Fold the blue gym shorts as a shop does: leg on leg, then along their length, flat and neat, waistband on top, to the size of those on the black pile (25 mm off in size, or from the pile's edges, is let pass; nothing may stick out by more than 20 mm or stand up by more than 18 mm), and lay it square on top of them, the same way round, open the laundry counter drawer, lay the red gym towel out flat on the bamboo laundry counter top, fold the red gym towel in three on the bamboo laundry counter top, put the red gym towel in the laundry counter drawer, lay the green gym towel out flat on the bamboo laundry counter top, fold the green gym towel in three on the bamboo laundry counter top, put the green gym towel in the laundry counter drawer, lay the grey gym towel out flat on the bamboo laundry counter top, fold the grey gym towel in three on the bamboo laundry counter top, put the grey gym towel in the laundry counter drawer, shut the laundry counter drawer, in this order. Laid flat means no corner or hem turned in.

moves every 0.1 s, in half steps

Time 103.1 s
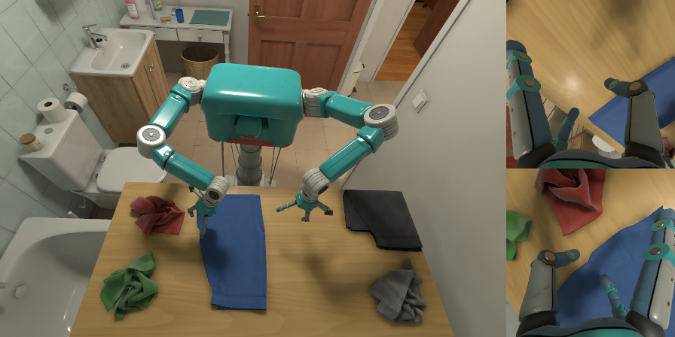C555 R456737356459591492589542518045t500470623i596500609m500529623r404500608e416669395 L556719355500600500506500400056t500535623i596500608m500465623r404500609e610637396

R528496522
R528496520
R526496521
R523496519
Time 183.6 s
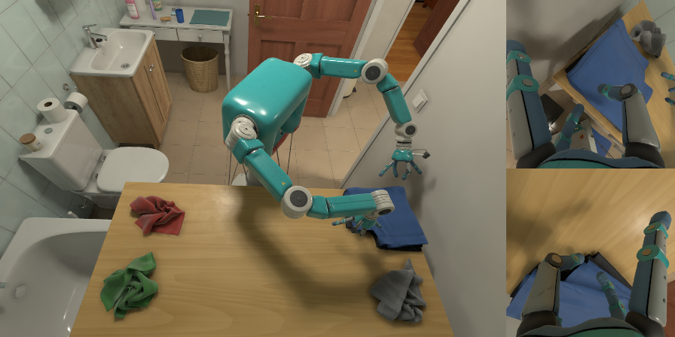C555 R616735348500600500503500600030t500479623i593500611m500522623r405500610e543682345 L678729404506574433507433426032t500522623i597500608m500477623r404500608e634649485

R517504514499500498500 L513504479494500501500t500496500m500505500
R518506516 L513506479494500501500t500496500m500505500
R516506517 L513506479493500499500t500496500m500505500
R514508518 L511506480493500499500t500496500m500505500
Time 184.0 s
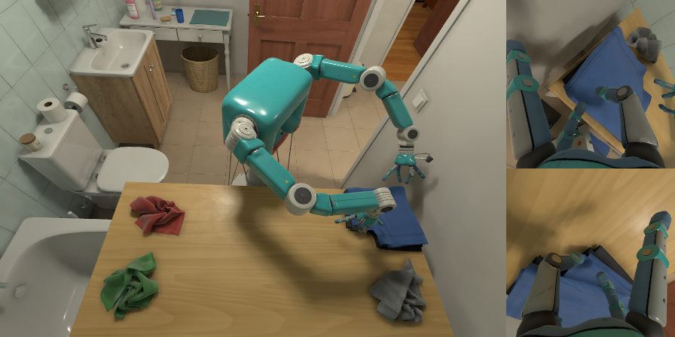C555 R620738351500600500503500600030t500479623i593500611m500522623r405500610e547683348 L681731399506571429507429430021t500518623i597500608m500483623r404500608e635656483

R514508518 L510510483494500501500t500496500m500505500
R514510518 L508514483t500496500m500505500
R514510516 L509514485496500500500t500496500m500505500
R512510517 L506516484t500496500m500505500
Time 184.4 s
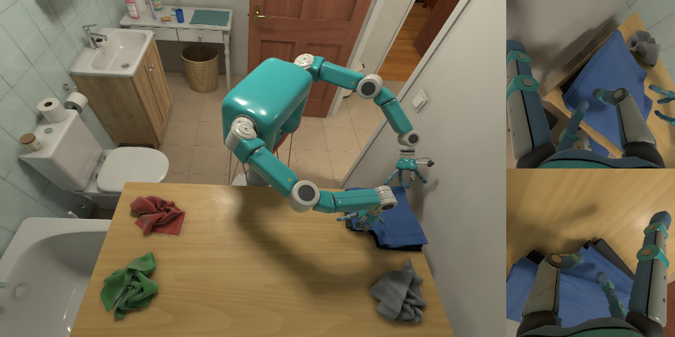C555 R624740354500600500503500600030t500479623i593500611m500522623r405500610e550685352 L684735395505568427507427432011t500513623i597500608m500488623r404500608e635664480

R510510513 L505518487497500499500t500496500
R508510514 L502516490497500499500t500496498i499500501m500508496r500500501
R505510511 L501514493t500486492i497500503m500522486r503500503
L498506496498500501500t500496498i499500501m500507497r501500501
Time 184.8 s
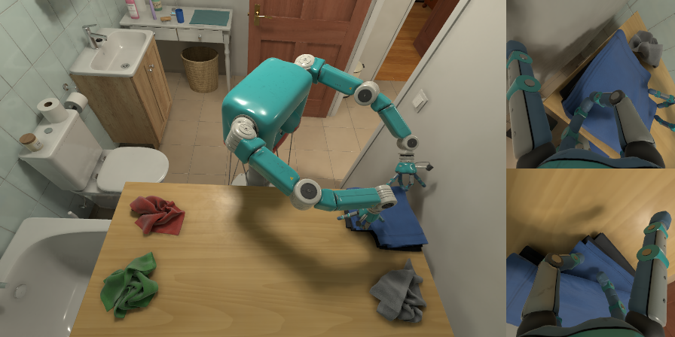C555 R626743357500600500503500600030t500479623i593500611m500522623r405500610e552686354 L684739392505567426507426433000t500506621i595500609m500498619r405500610e634672478

R499500503 Lt500491495i498500502m500513492r503500502
Lt500496498i494500505m500505497r506500505
Lt500502502i501500499m500494503r497500497
L499498503t500503502m500493503r494500495
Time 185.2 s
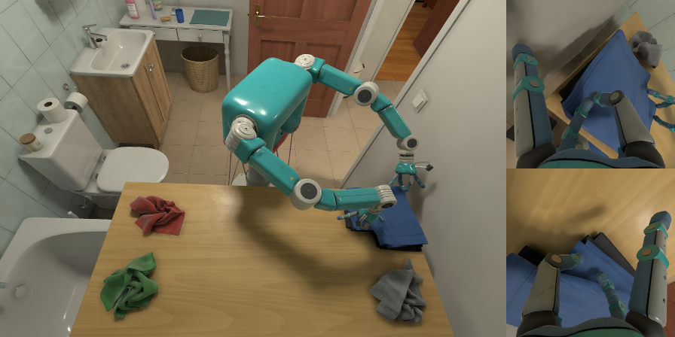C555 R626743357500600500503500600030t500479623i593500611m500522623r405500610e552686355 L684739392505567426507426433000t500508622i593500612m500495621r409500613e634672478

L500502500i503500497
L500506500i503500497r497500497
L498506501t500500501i503500497m500499501r498500498
L498504501t500499500i502500498
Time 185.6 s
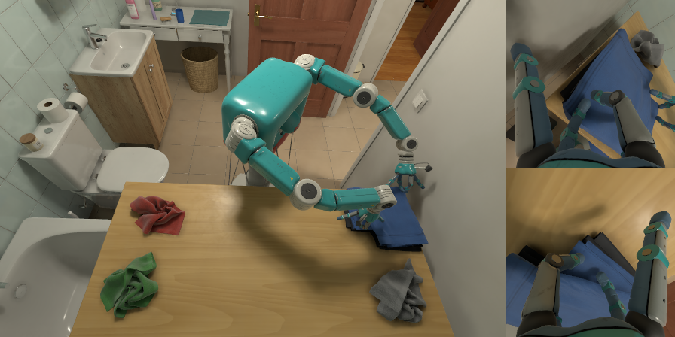C555 R626743357500600500503500600030t500479623i593500611m500522623r405500610e552686355 L684740392505567426507426433005t500509623i593500611m500491623r405500609e634674478

L498504501
L498506501
L499506503i502500498
L499506503i502500498
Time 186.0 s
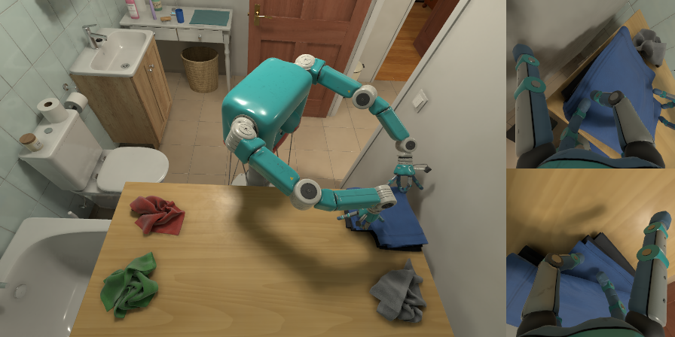C555 R626743357500600500503500600030t500479623i593500611m500522623r405500610e552686355 L684742392505567426507426433004t500508623i592500612m500491623r404500608e633676477

L498506501499500498500i504500496
L498506501
L498506501
L498506501
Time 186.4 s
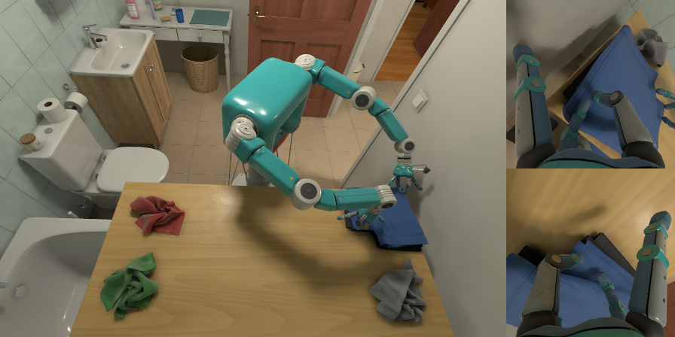C555 R625743357500600500503500600030t500479623i593500611m500522623r405500610e552686355 L685744392505567426507425434003t500508623i592500612m500492623r404500608e633678477

L498508501m500499500
L498508501
R500496500 L498508501
L497510499
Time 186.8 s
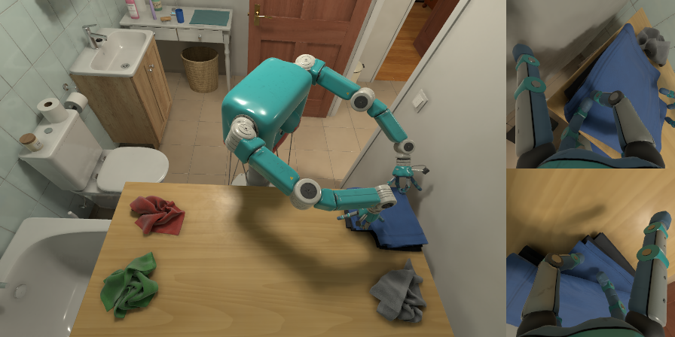C555 R626743357500600500503500600030t500479623i593500611m500522623r405500610e552686355 L685746393505567426507426434000t500508623i592500612m500495621r404500608e633680477

R498498501 L498498501m500495502
L498494501m500493503
Lm500492504
Lm500493503
Lm500492503
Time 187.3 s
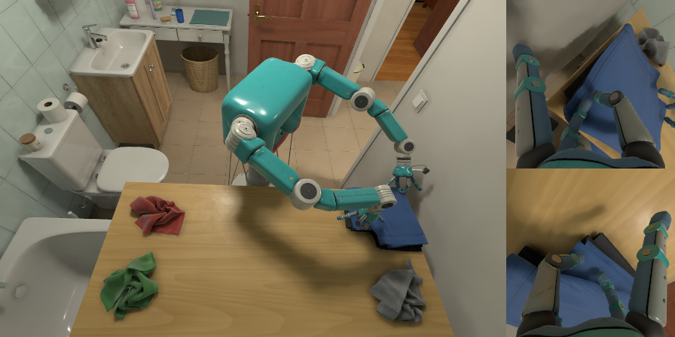C555 R625743357500600500503500600030t500479623i593500611m500522623r405500610e552686355 L685745393505567426507426434002t500508623i592500612m500493622r404500608e633680477

Lm500492503
hold
R500500500 L497500499
R500502500 Lm500492503
R498504501
R498504501 Lm500493503
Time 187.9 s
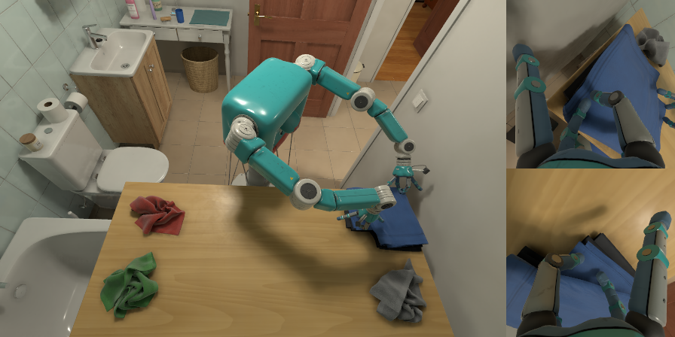C555 R625744357500600500503500600030t500479623i593500611m500522623r405500610e552687355 L685745392505567426507426434003t500508623i592500612m500492623r404500608e633680477

R500504500
R500504500
R498506501 Lm500493503
R498506501
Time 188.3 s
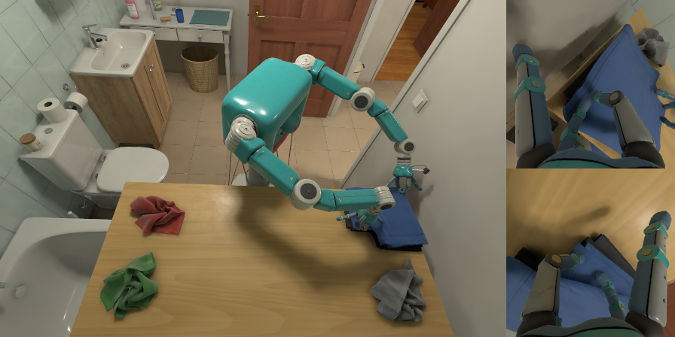C555 R625746357500600500503500600030t500479623i593500611m500522623r405500610e552688355 L685745392505567426507426434003t500508623i592500612m500492623r404500608e633680477

R499504503
R501504502 Lm500493503
R500504500
R498504501
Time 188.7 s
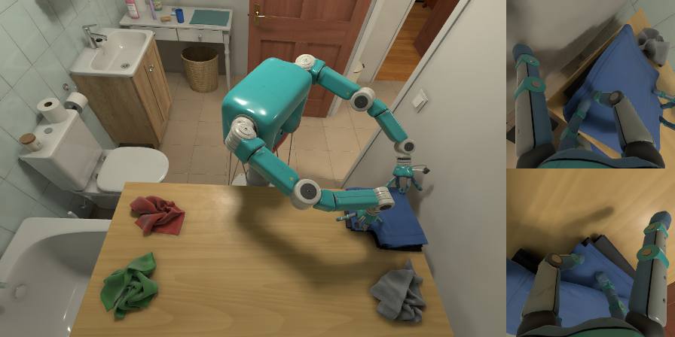C555 R626747357500600500503500600029t500479623i593500611m500521623r405500610e553688355 L685745392505567426507426434004t500508623i592500612m500491623r404500608e633680477

R498504501 Lm500493503
hold
Rt500499501
hold
Rm500501501 Lm500494503
R498504501
R496506502
R492506501m500502501 Lm500494502
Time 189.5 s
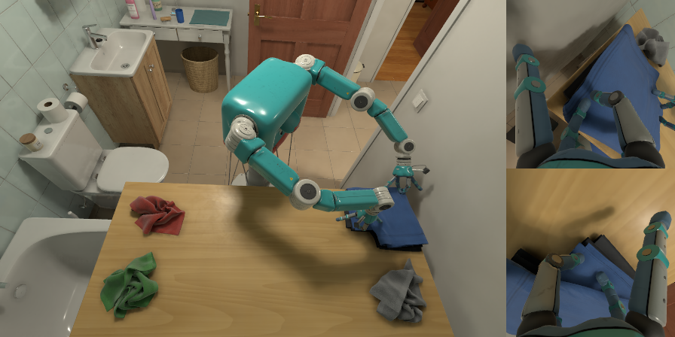C555 R625747357501600500503500600029t500479623i593500611m500521623r405500610e552688355 L685745392505567426507425434004t500508623i592500612m500491624r404500608e633680477

R490506502
R488506503
R488506503
R487506501 Lm500493502
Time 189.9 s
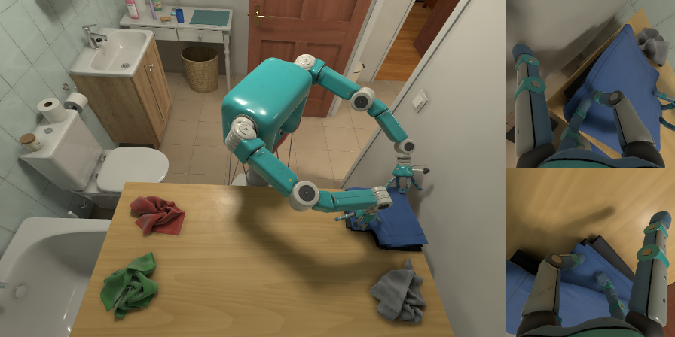C555 R624747358501600500503500600029t500479623i593500611m500521623r405500610e551689354 L685745392505567426507426434003t500508623i592500612m500492624r404500608e633680477

R486508502t500499500m500503501
R486508502
R486506502t500498501
R486506502m500504501
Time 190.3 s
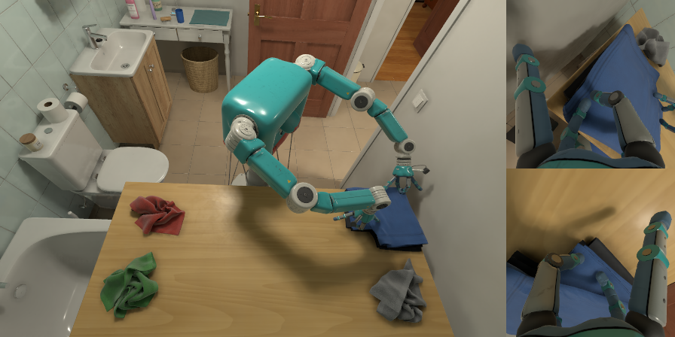C555 R623747358501600500503500600029t500479623i593500611m500521623r405500610e549689352 L685745392505567426507426434003t500508623i592500612m500492623r404500608e633680477

hold
R492508501
Rm500504502
Lm500492502
hold
Lm500492503
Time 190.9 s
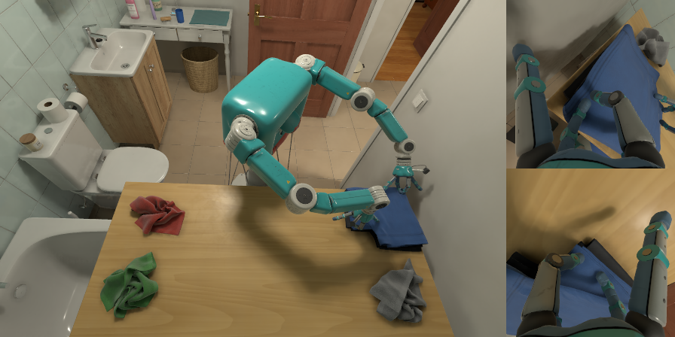C555 R622747358501600500503500600029t500479623i594500611m500521623r405500610e549689352 L685745392505567426507426434004t500508623i592500612m500491622r404500608e633680477

R490508502
R488508503
R488508503m500505502 Lm500493503
R488508503
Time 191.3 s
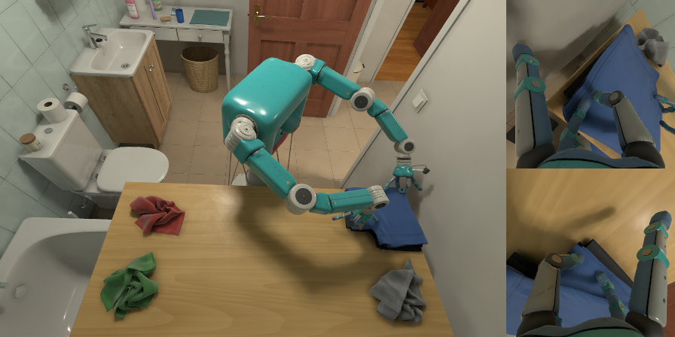C555 R621747358502600500503500600030t500478623i594500611m500521623r405500610e548689351 L685745392505567426507425434004t500508623i592500612m500491623r404500608e633680477

R486508502
R486510502
R486508504
R486508504
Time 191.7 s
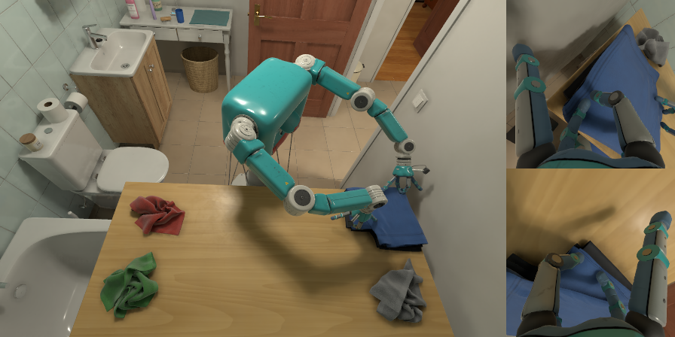C555 R620747359501600500503500600030t500478623i594500611m500521623r405500610e547690350 L685745392505567426507425434004t500508623i592500612m500491623r404500608e633680477

R486508504 Lm500494503
R488508503
R490508502t500499500
hold
